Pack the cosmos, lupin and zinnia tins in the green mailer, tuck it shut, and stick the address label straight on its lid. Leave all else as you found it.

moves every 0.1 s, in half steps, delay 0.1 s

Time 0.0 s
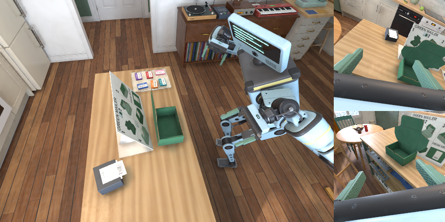C552 R571665481456533417410480539110e599698585 L563650346412541478471488595110e671664324

hold
B501502503
B505507510
B509515519
B513522528
B516528535
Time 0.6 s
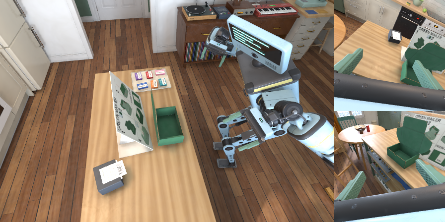C552 R567665474459533415409480536110e593698580 L565650339413541474467488594110e673664321

B518531541
B519533544
B519534544
B519533542
B517530538
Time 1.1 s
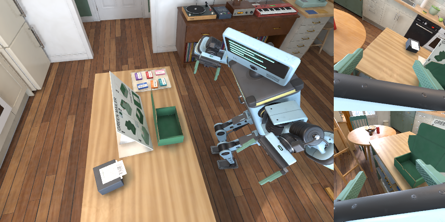C552 R555665441473533410404480521110e565698551 L574650307418541461453488587110e683664307

B514525532
B511518524
B507511516
hold
hold
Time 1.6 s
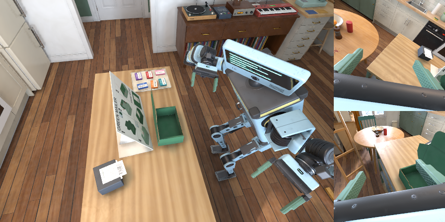C552 R550665420482533407403480512110e548698528 L582651288422541454445488582110e692664299

hold
hold
hold
hold
hold
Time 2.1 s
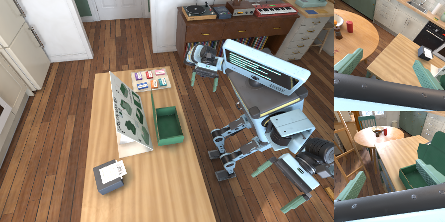C552 R551665421482533407403480512110e548698528 L582651289422541454445488582110e692664299

hold
E490500
E466502
E433503
E401505
E379506
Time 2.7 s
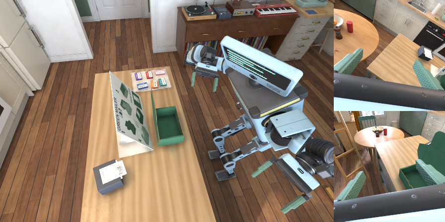C552 R551665421482533407403480512110e548698528 L582650289422541454445488582110e692664299

E373506
E383506
E410504
E446503
hold
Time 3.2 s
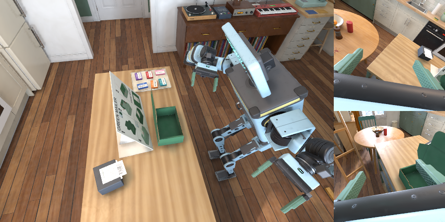C552 R551665421482533407403480512110e548698528 L582650289422541454445488582110e692664299

hold
hold
hold
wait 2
R467504520500510494497 L480476493499502516497
R432508541501520490493 L463450486500504532494
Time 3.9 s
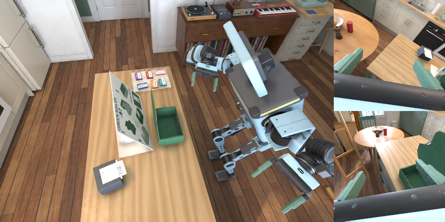C552 R551665421482533407403480512110e548698528 L582650289422541454445488582110e692664299

R419514552501526488500 L455440486500506538500
R423516554503526488497 L457438488498506538497
R429520554503526486500 L458438490498508538500
R433522557503524486497 L460438492498510538497
R435526559503524488500 L464440496498512536500
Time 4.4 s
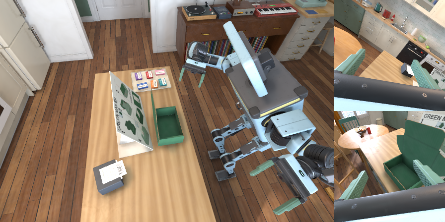C552 R532669434466537413406490532100e556699539 L572635286410514458456472585101e685668293

R437528561505524488496 L466440500498514536497e465522478
R443528563505524488500 L468442506496516536500e463524478
R447530563505524488497 L470442508494516534496
R453530566507524488500 L471446513494518532500
R456530568507522488497 L471448519494520532497
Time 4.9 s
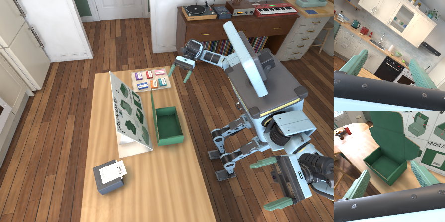C552 R516676451453545424415499552090e565700548 L562620286406483471479464591091e676673287

R458530570507522488500 L473452525492522532500
R460532570507522488497 L472456531490524530496
R464530570506522490500 L474462535489526525500
R468530568506520490497 L474468541489528521496
R474528571507520488500 L476476547487528519500
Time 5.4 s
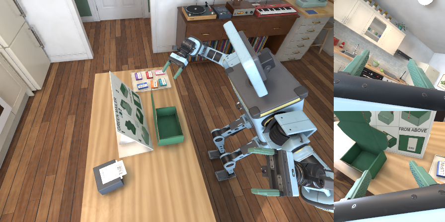C552 R505684469444554437427504568084e574697556 L555607294410456493508469595084e665676283

R478528569507520488497 L475484551485528517496
R483522553506514492500 L480494543485524511500
R490514536504510496500 L486500531490518505500
R494510530504508496500 L489502523492514502500
R494510530504508496500 L489502523492512504500
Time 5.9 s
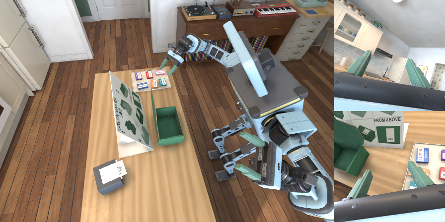C552 R500691485440562448438506578078e581693561 L549604305418447519533483593076e656677281

R493510528502508496497 L489502523492512504496
R493508524502506496500 L491502524494510504500
R495506520502504496500 L493504520494508500500
R497506518502504496500 L493506516494508500500
R497506518502506498500 L493506514494508498500e486506497
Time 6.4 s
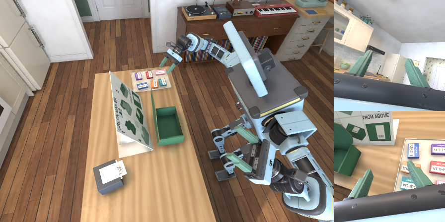C552 R498693492440565454443506582075e584692562 L546605311421446530542489590072e652678281

R497508518502506498500e512490505 L491506516494508498500e484506497
R497506518502504498500e512488505 L491506520494508498500e482508497
R497504518502504498500e510490503 L491506518494508500500e480510497
R497510526504506496497e510492503 L489512523490512499496e474514499
R496514546506512492500e518484509 L480526541484518495500e460516498
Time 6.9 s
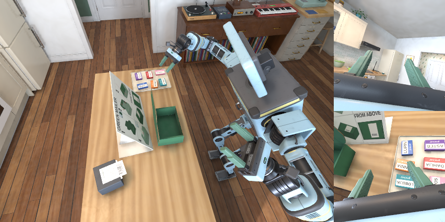C552 R498694497439567458447506585075e586690564 L544607316423449539549494587072e648679280

R495518564506516490500 L471540557478524493493e452516498
R495518568508518490500 L469548562475526489500e446512501
R497516568508516490495 L469552559473524487496e452506502
R501516566508516490500 L469560555473522485500
R503516562508516490500 L469564551473520483497
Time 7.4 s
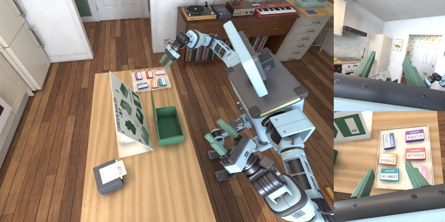C552 R496699512440574470459504591067e591685566 L537618329430465563565505576060e636683280

R501514556508514492500 L470568545473518479500
R498520546506512492500 L472572541473514477497
R494526534504510494500 L472574535473512477500
R493530524502508496497 L473574529473510477497
R493530520502506496500 L473576523471508475500
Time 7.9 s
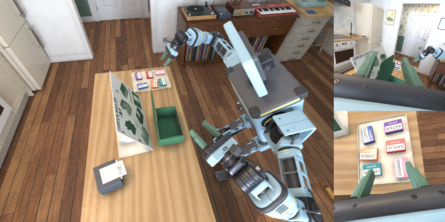C552 R496704526443580482471501596067e595682567 L529636341438496578578508563054e625682282

R493530516502506496500 L475576519471504475497
R491530512502504496500 L475574513471502475500
R492528510502504498500 L478572507473502475497
R492528508500504498500 L478570503473500473500
R494526508500504498500 L480570499471496473497e471480511
